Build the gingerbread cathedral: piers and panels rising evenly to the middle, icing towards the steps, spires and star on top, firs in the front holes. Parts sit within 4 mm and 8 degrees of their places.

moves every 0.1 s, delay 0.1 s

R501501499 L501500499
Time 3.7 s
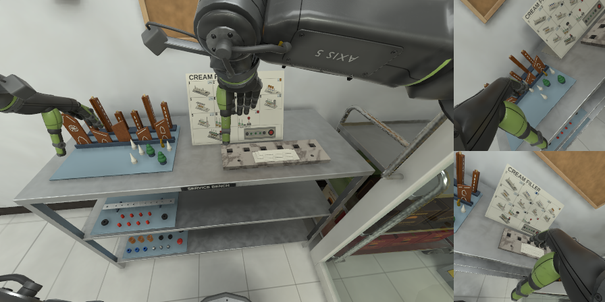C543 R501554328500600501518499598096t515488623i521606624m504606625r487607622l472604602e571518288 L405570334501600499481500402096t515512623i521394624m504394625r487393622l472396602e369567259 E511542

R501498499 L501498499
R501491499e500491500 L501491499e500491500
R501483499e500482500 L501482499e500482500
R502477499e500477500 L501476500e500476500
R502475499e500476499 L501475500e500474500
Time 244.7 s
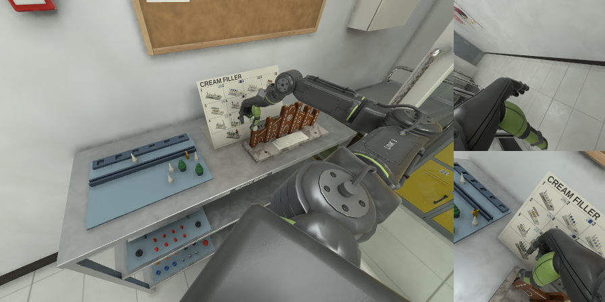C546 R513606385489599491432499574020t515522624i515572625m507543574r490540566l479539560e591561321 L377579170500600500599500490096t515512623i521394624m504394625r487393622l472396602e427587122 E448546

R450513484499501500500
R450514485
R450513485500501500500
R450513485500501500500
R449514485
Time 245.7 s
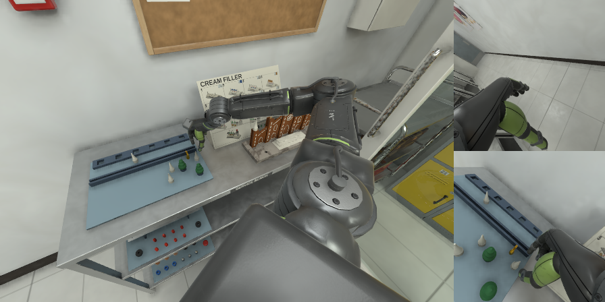C546 R466621370488599490434500575020t515522624i515572625m507543574r490540566l479539560e562556346 L377580170500600500599500490096t515512623i521394624m504394625r487393622l472396602e428587122 E448546

R498506500e496500502
hold
R501500500500500500500
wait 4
R501501500
hold
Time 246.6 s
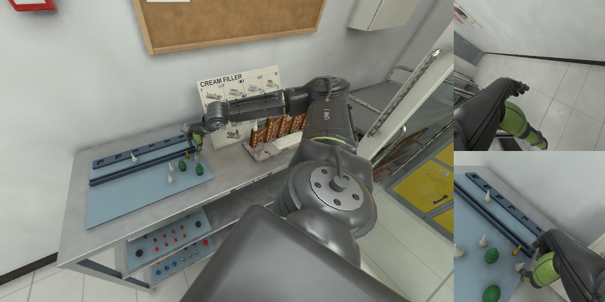C546 R465622370488599490434499575020t515522624i515572625m507543574r490540566l479539560e561556346 L377579170500600500599500490096t515512623i521394624m504394625r487393622l472396602e427587122 E448546

hold
hold
R500510501
R500520502
R500527502
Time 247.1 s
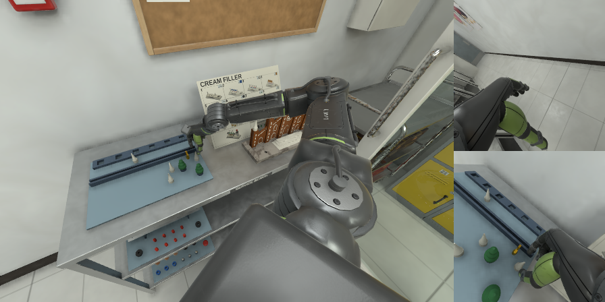C546 R465626371488599490434499575020t515522624i515572625m507543574r490540566l479539560e560557347 L377579170500600500599500490096t515512623i521394624m504394625r487393622l472396602e427587122 E448546

R500529501499501500500
R500524500
R500517500
hold
R500503500
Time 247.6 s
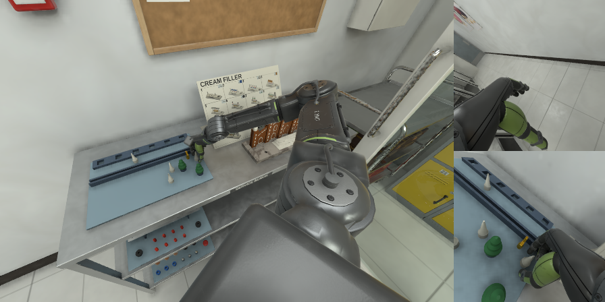C546 R465637371488599489435500576020t515522624i515572625m507543574r490540566l479539560e556559348 L377579170500600500599500490096t515512623i521394624m504394625r487393622l472396602e427587122 E448546

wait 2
Rt500505500i500495500
hold
Ri500495500
Rt500504500i500495500
Ri500495500
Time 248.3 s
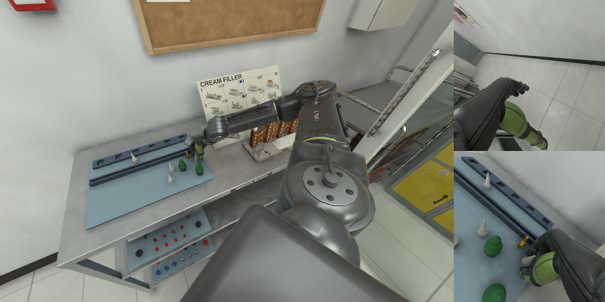C546 R465637371488599490435500576013t515527624i515567625m507543574r490540566l479539560e556559348 L377579170500600500599500490096t515512623i521394624m504394625r487393622l472396602e427587122 E448546

Rt499504500i500495500
Rt500504500i501495500
Rt500504500i501494500
Rt500502499i500496499
Rt501506498i501493497m500500498r500501498l500500498
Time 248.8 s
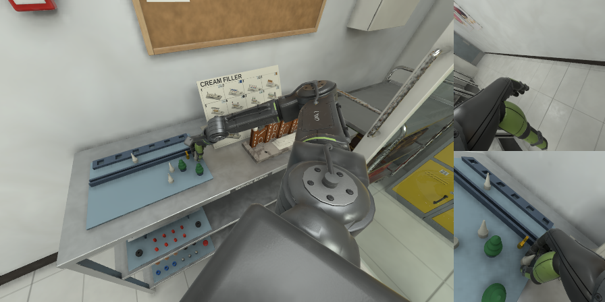C546 R465637371488599490435500576007t515531625i516561626m507543574r490540566l479539560e556559348 L377579170500600500599500490096t515512623i521394624m504394625r487393622l472396602e427587122 E448546

Rt501509497i501492497m500500497r500500497
Rt501510498i501492498m500500497r500500497l501500497
Ri501492498m500500497r500500497
Rm500500497r500500497l501501497
Rm500500497r500500497
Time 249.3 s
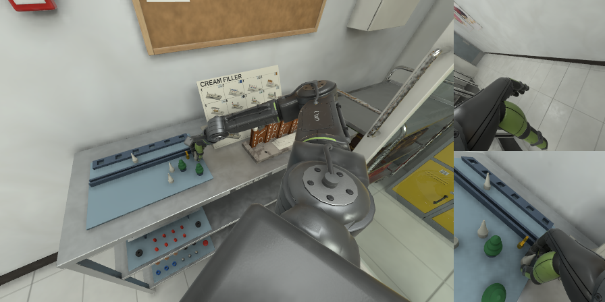C546 R465637371488599490435500576006t515532624i515561626m507544570r490540562l479539556e556559348 L377579170500600500599500490096t515512623i521394624m504394625r487393622l472396602e427587122 E448546

R501500500
R501492500m500500497r500501497l500500498
R502483501
R507474504m500500497r500501497l500500498
R515469508500501500500
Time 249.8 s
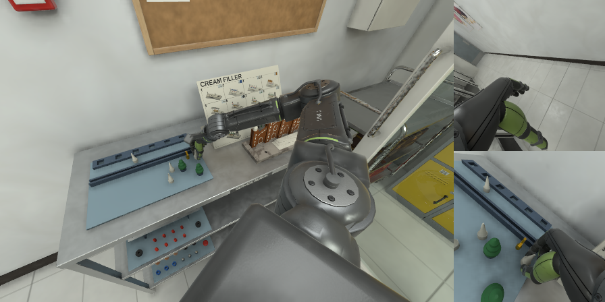C546 R466631371488599490435500576006t515532624i515561626m507544566r490541558l479540553e560557347 L377579170500600500599500490096t515512623i521394624m504394625r487393622l472396602e427587122 E448546

R525468515500503500500m500501498r499501498l500501499
R534471520500504500500
R538477522500505501500
R541481523500507500500m500501499r500502499l500501499
R542483524500508500500
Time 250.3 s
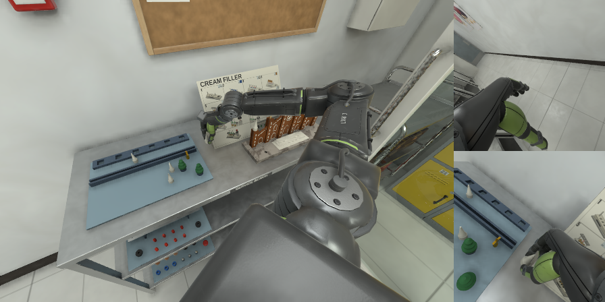C546 R482616381487599491441499580006t515532624i515561626m507545563r490542556l478541552e575556338 L377579170500600500599500490096t515512623i521394624m504394625r487393622l472396602e427587122 E448546

R543485525500509500500e521504481
R543487525500509500500e518506483
R542487525500509500500e515505486
R542486525500509500500e512503488
R542486525500509499500e510504489
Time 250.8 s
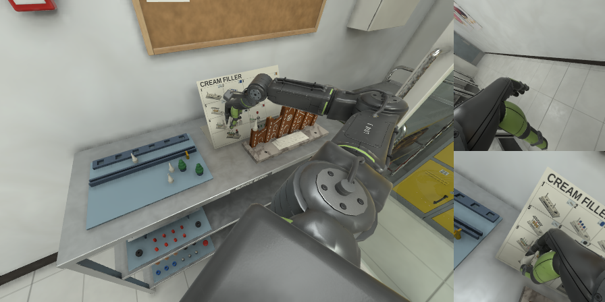C546 R505607395485599493455499589007t515532624i515561626m507546563r490543555l478542551e585558329 L377579170500600500599500490096t515512623i521394624m504394625r487393622l472396602e427587122 E448546

R543486525500509499500e508504491
R542487525500509500500e506503493
R542487525500509500500
R542486524500509500500
R543486523500509499500
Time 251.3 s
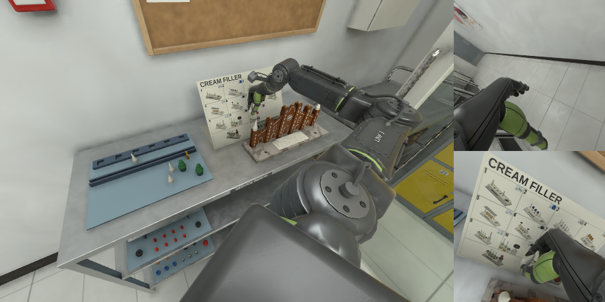C546 R529599409484599495471500596007t515532624i515561626m507546563r490543555l478542551e588560326 L377580170500600500599500490096t515512623i521394624m504394625r487393622l472396602e427587122 E448546

R543486522500509499500
R544486521501509499500
R545486518501509500500
R546486515500509500500e498502502
R547486512500509499500
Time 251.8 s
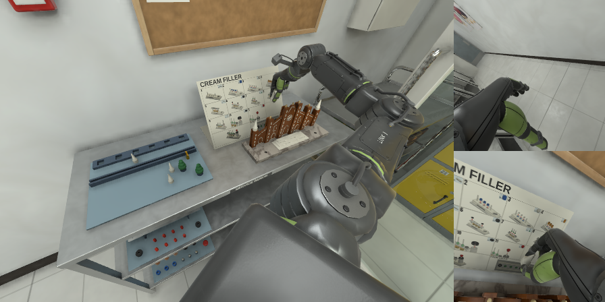C546 R554591420484599498487500599007t515532624i515561626m507546563r490543555l478542551e587560327 L377580170500600500599500490096t515512623i521394624m504394625r487393622l472396602e427587122 E448546

R547487508500508499500
R549487504500508499500
R549491501501507499500
R548496499501505499500
R540507499500503500500
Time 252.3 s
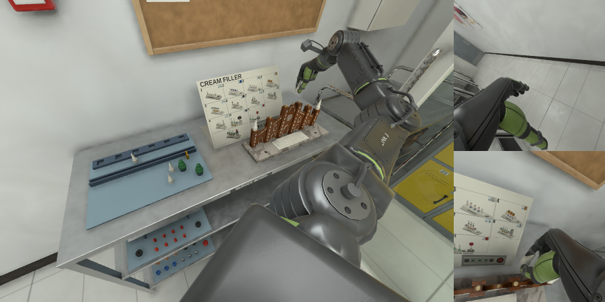C546 R580584423484599501502500600006t515532624i515561626m507546563r490543555l478542551e587559327 L377579170500600500599500490096t515512623i521394624m504394625r487393622l472396602e427587122 E448546

R530517500500502500500
R516521500
R507518499500501499500
R501511500
hold
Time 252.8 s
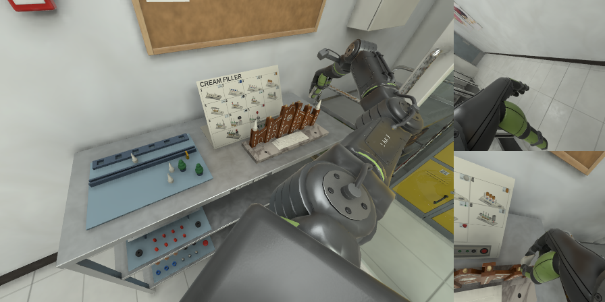C546 R592592422484599501505500600006t515532624i515561626m507546563r490543555l478542551e588560326 L377579170500600500599500490096t515512623i521394624m504394625r487393622l472396602e427587122 E448546

hold
hold
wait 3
R498500499
hold
hold
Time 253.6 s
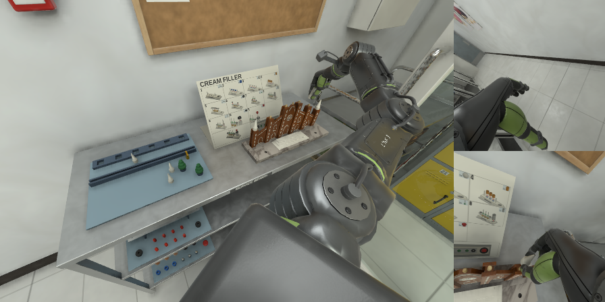C546 R591592423484599501505500600006t515532624i515561626m507546563r490543555l478542551e588560325 L377579170500600500599500490096t515512623i521394624m504394625r487393622l472396602e427587122 E448546

hold
R500506499
R501512497500500501500
R501513497
R500512498501500501500
R499507499
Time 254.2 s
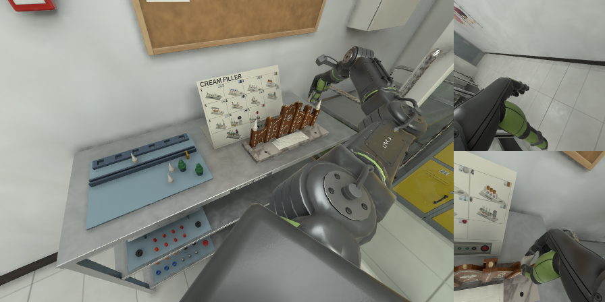C546 R592597422483599501505500600006t515532624i515561626m507546563r490543555l478542551e589561324 L377579170500600500599500490096t515512623i521394624m504394625r487393622l472396602e427587122 E448546

hold
hold
R500501498
R500502496
hold
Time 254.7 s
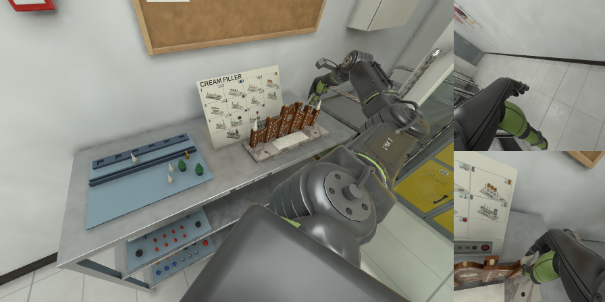C546 R592598421483599501504499600006t515532624i515561626m507546563r490543555l478542551e590562322 L377579170500600500599500490096t515512623i521394624m504394625r487393622l472396602e427587122 E448546

R500501499
hold
hold
R500501501500500499500
R500502501
R501505502501500499500
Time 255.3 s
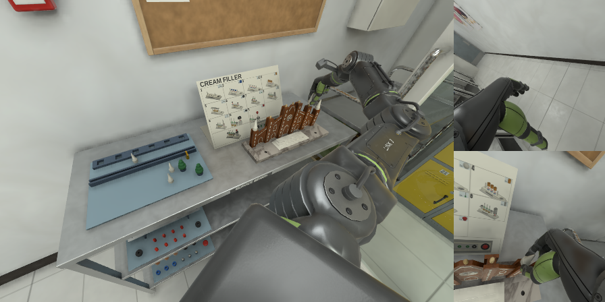C546 R592598421484599501504499600006t515532624i515561626m507546563r490543555l478542551e590562323 L377579170500600500599500490096t515512623i521394624m504394625r487393622l472396602e427587122 E448546

R501507502
R501506501
R499506500
R499506499e500505501
R499505500
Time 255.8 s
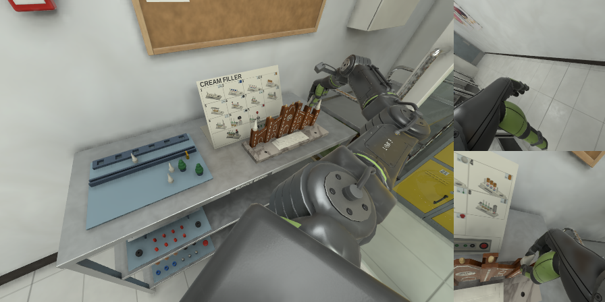C546 R592601421484599502504498600006t515532624i515561626m507546563r490543555l478542551e590563322 L377579170500600500599500490096t515512623i521394624m504394625r487393622l472396602e427587122 E448546

R499503500
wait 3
Rt501504499i501496499
Rt500499500i500499500
Rt500498500i500502500
Rt500496500i499504500
Rt500491500i499511500m500500502r500499502l500499501
Rt500493500m500498506r500496504l501497503
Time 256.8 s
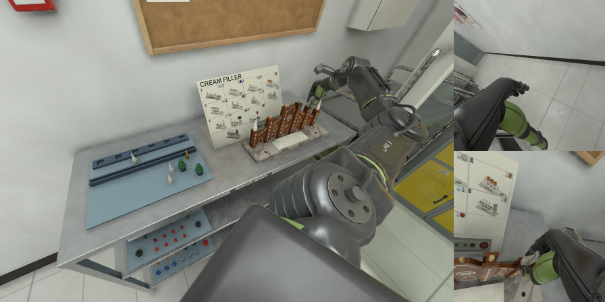C546 R592602421484599502504498600012t515528625i515564626m507546563r490543556l478542551e590564322 L377579170500600500599500490096t515512623i521394624m504394625r487393622l472396602e427587122 E448546

Ri500505500m500499504r500499505l501498505
Rm499499508r500499503
Rr500501505l500500502
Rm500500502l500500502
Rm500500502
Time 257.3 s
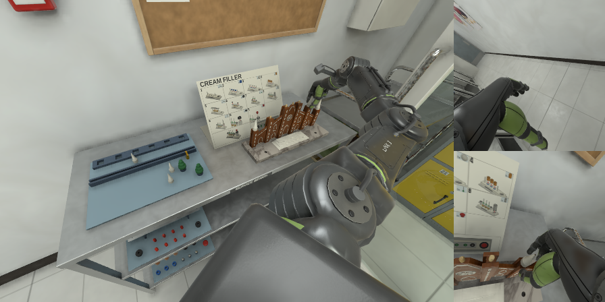C546 R592602421484599502505498600020t515522624i515572626m506544572r490541563l478539556e590564322 L377579170500600500599500490096t515512623i521394624m504394625r487393622l472396602e427587122 E448546

Rr500500502l501500502
hold
Rm500500501r500499501l500500502
Rr500499501
R500496500l500500501
R499487500
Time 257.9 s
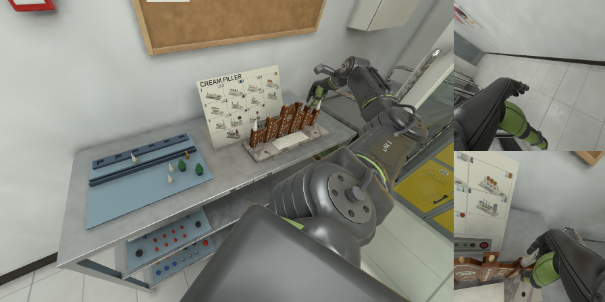C546 R592601421484599502505498600020t515522624i515572626m506543574r490540566l478539559e590563322 L377579170500600500599500490096t515512623i521394624m504394625r487393622l472396602e427587122 E448546

R496475498500499500500
R491465495500497500500
R484464491499495500500
R476470488499493500500
R467480484500490500500
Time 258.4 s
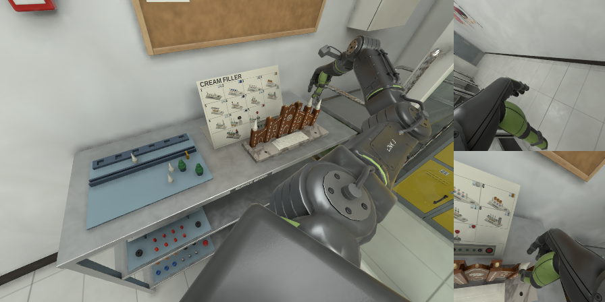C546 R586584418484599501498499600020t515522624i515572626m506543574r490540566l478539559e590560322 L377579170500600500599500490096t515512623i521394624m504394625r487393622l472396602e427587122 E448546

R461490479500487500500
R458498477500485500500
R459504478499483500500e504509492
R460508480499481501500
R462509481499481501500
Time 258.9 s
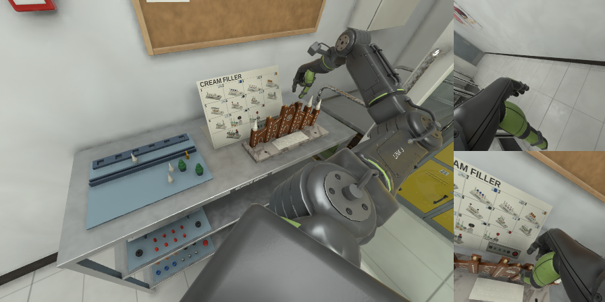C546 R565583406485599496469499595020t515522624i515572626m506543574r490540566l478539559e594564318 L377579170500600500599500490096t515512623i521394624m504394625r487393622l472396602e427587122 E448546

R463509481500481501500
R463509481500481501500
R463510481500481500500
R463510481499481500500
R463509481499481500500
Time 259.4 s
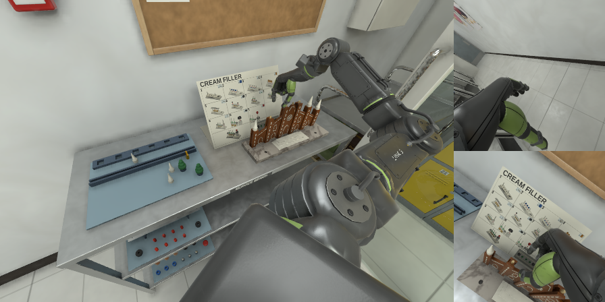C546 R545587395487599491437499578020t515522624i515572626m506543574r490540566l478539559e594565317 L377579170500600500599500490096t515512623i521394624m504394625r487393622l472396602e427587122 E448546

R463509482500482500500e495503507
R463510481500482500500
R463509481500481501500
R463509481500481501500
R462509481500481500500
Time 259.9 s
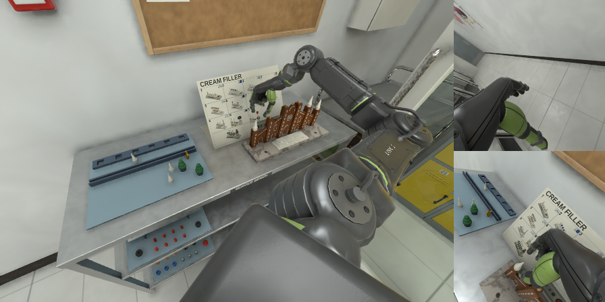C546 R525592385491599487414499551020t515522624i515572626m506543574r490540566l478539559e591564321 L377579170500600500599500490096t515512623i521394624m504394625r487393622l472396602e427587122 E448546

R463509482500482500500
R463510481499482500500
R464510481499482500500
R463509481500481500500
R463509481500481500500
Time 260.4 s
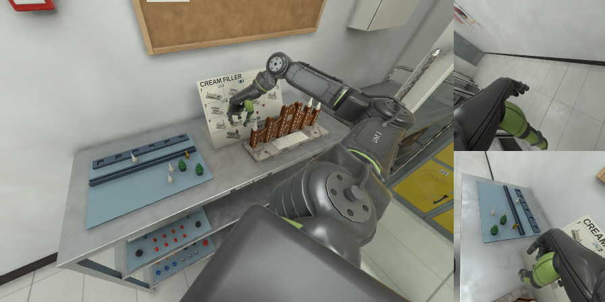C546 R505596374497599485402500518020t515522624i515572626m506543574r490540566l478539559e584560330 L377579170500600500599500490096t515512623i521394624m504394625r487393622l472396602e427587122 E448546

R463509481500482500500
R463509481500482500500
R464509481500482500500
R463509481500481501500
R463509481500482501500
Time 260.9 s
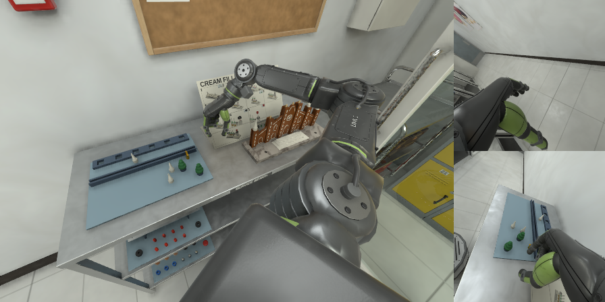C546 R485601364503599485402500483020t515522624i515572626m506543574r490540566l478539559e571555341 L377579170500600500599500490096t515512623i521394624m504394625r487393622l472396602e427587122 E448546

R463510481500482500500e465489518
R464510481500482500500e462488518
R462509480500482500500e458489517
R461512479500482500500
R458515477501483500500
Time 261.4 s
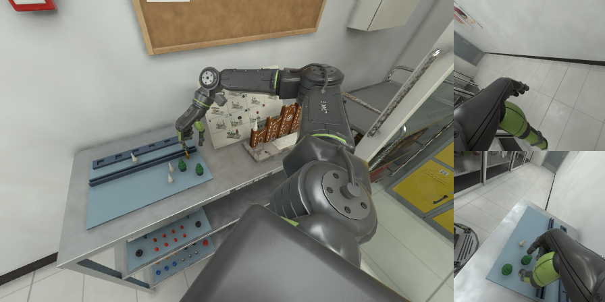C546 R464606353509599487413501450020t515522624i515572626m506543574r490540566l478539559e549550350 L377579170500600500599500490096t515512623i521394624m504394625r487393622l472396602e427587122 E448546

R457519477501486501500
R460524479500489501500
R468529483500493500500e462506503
R478528488500496500500e472506501
R489523494
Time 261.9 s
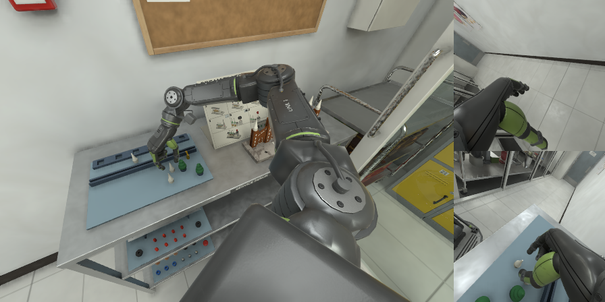C546 R446619343511599489424501435020t515522624i515572626m506543574r490540566l478539559e526552353 L377580170500600500599500490096t515512623i521394624m504394625r487393622l472396602e428587122 E448546

R497515498
R500508499
hold
hold
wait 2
R502500501
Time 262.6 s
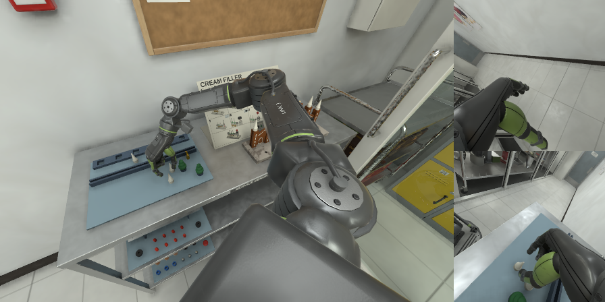C546 R444623342511599489424501435020t515522624i515572626m506543574r490540566l478539559e525554353 L377580170500600500599500490096t515512623i521394624m504394625r487393622l472396602e428587122 E448546

hold
R501501500
hold
hold
hold
R500509498
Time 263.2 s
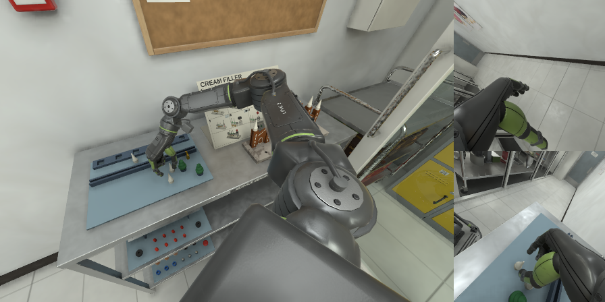C546 R445623342511599489424501435020t515522624i515572626m506543574r490540566l478539559e525554353 L377580170500600500599500490096t515512623i521394624m504394625r487393622l472396602e428587122 E448546

R498519497
R498527499
R500529500
R501524500e496508499
R501517500
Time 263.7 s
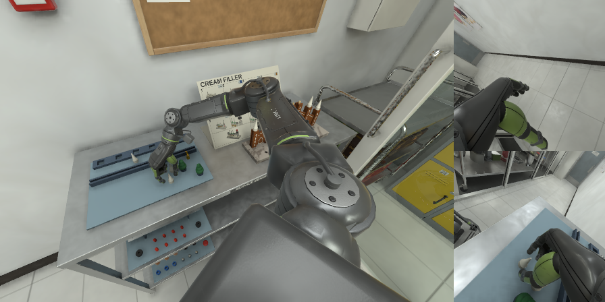C546 R444636342511599489424501435020t515522624i515572626m506543574r490540566l478539559e522560353 L377580170500600500599500490096t515512623i521394624m504394625r487393622l472396602e428587122 E448546

R501509500
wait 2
Ri500499499
Rt500505500i500493499
Ri500494500
Rt500505500
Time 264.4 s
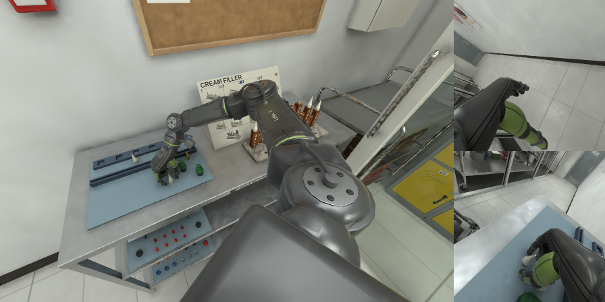C546 R444638342511599489424501434016t515524625i515568625m506543574r490540566l478539559e522561353 L377580170500600500599500490096t515512623i521394624m504394625r487393622l472396602e428588122 E448546

Rt500505500i500495500
Rt500505500i500494500
Rt500505500i501494500
Rt500505500i501494500
Rt500503499i500496499
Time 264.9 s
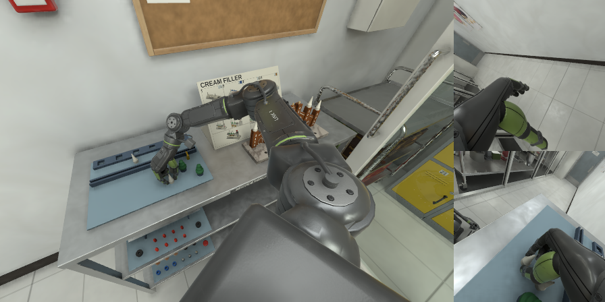C546 R444638342511599489424501435007t515531625i516562626m506543574r490540566l478539559e522561353 L377580170500600500599500490096t515512623i521394624m504394625r487393622l472396602e428588122 E448546

Rt501507497i501492497m500500498r500500498l500500498
Rt501509497i502491497m500500497r500500497l501500497
Rt501511497i502491497m500500497r500500497
Rm500500497r500500497l501501497
R500501499m500500497r500500497
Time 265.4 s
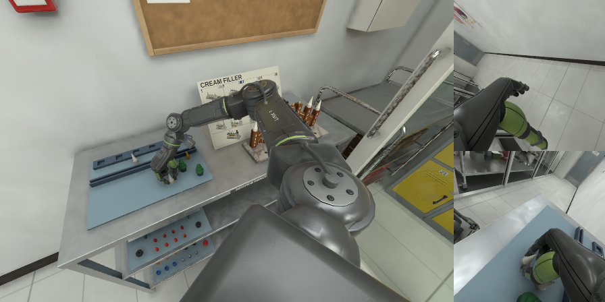C546 R444638342511599489424501435005t515531624i516560626m506544571r490540563l479539557e522561353 L377580170500600500599500490096t515512623i521394624m504394625r487393622l472396602e428588122 E448546

Rt501509498m500500497r500500497l500501498
Ri501490497m500500497r500500497l500500498
R501499500
R501492500m500500497r500501497l500501498
R502483502
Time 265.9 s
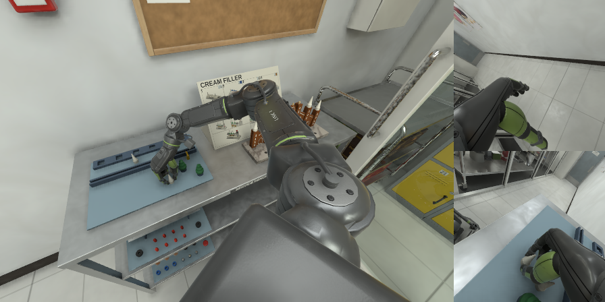C546 R444637341511599489424501435006t515531624i516560626m507544567r490540559l479540553e522560353 L377580170500600500599500490096t515512623i521394624m504394625r487393622l472396602e428588122 E448546

R507473506500502501500i501491497m500500497
R515468512500504501500m500501498r499501499l500501499
R525468519500508500500e532484499 Le499500500
R531472525500512500500e538486497
R533478526499515500500r500502499e540493495
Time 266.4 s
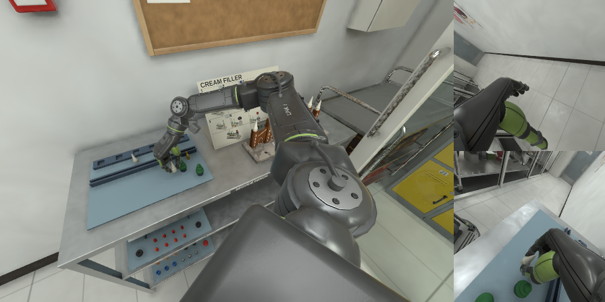C546 R452621348509599488419501442006t515531624i516560625m507545563r490542557l478542551e537553353 L377580170500600500599500490096t515512623i521394624m504394625r487393622l472396602e428587122 E448546

R533483526499517500500e541495492
R533486526500518500500
R533489526500518499500
R532489526500518499500
R532489526500518500500
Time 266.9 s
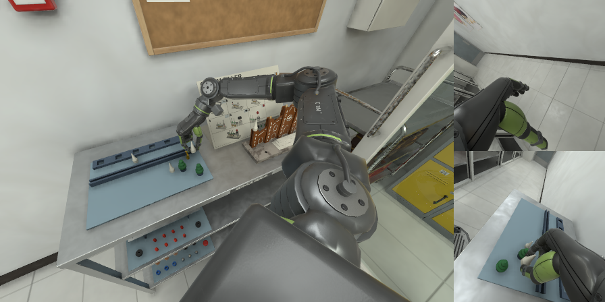C546 R470612363504599485404500471006t515531624i516560625m507545563r490543556l478542551e558552348 L377580170500600500599500490096t515512623i521394624m504394625r487393622l472396602e427587122 E448546

R532489526500518500500
R532489526500518500500
R532489526500517500500
R532489525500518499500
R532489525500518499500
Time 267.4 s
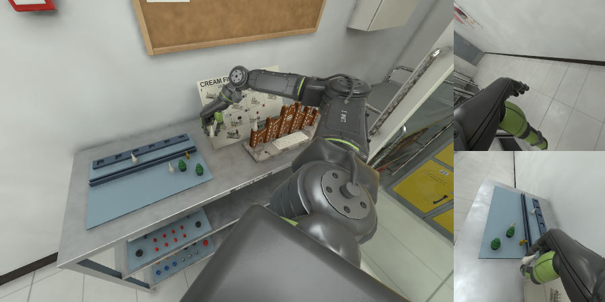C546 R487605377499599485400500506006t515531624i516560625m507545563r490543556l478542551e572555340 L377580170500600500599500490096t515512623i521394624m504394625r487393622l472396602e427587122 E448546

R533489524500518500500
R534489523500518500500
R534489522500518500500
R535489521500518500500e513508488
R536489518500517499500e512511488
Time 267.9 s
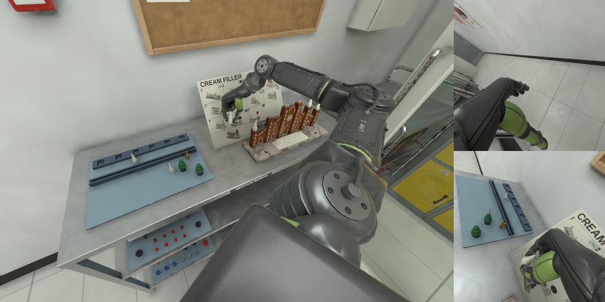C546 R505599390493599486408500539006t515531624i516560625m507545563r490543556l478542551e581559333 L377579170500600500599500490096t515512623i521394624m504394625r487393622l472396602e427587122 E448546

R538489516500517499500
R539489513500517500500
R543489508500517499500
R546489505501516499500
R545492502501511500500
